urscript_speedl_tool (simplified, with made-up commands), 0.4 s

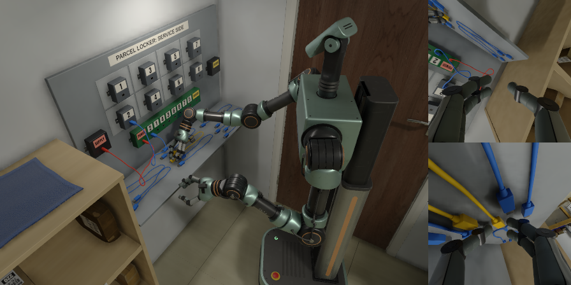R -260 1006 1156, -41 70 -59, 61 -27 -74, 23, tips 0 -21 145, 12 19 146, -12 19 146. L -165 871 796, -86 40 32, -14 41 -90, 26, tips 0 22 145, 12 -22 147, -12 -21 146. Base. Camera 1849, -3 62 78, 100 5 0

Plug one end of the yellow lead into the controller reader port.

right: speedl(in_tool([0.010, -0.005, 0.010, 0.00, 0.00, 0.00]), a=5)
right: rq_move(255)
right: set_thumb([0.000, 0.073, -0.039])
right: set_index([0.000, -0.059, -0.025])
right: set_middle([0.000, -0.058, -0.025])
left: speedl(in_tool([0.000, 0.000, 0.000, 0.00, 0.00, 0.00]), a=5)
left: rq_move(201)
left: set_thumb([0.000, 0.000, 0.000])
left: set_index([0.000, 0.000, 0.000])
left: set_middle([0.000, 0.000, 0.000])
set_base([0.000, 0.000, 0.000])
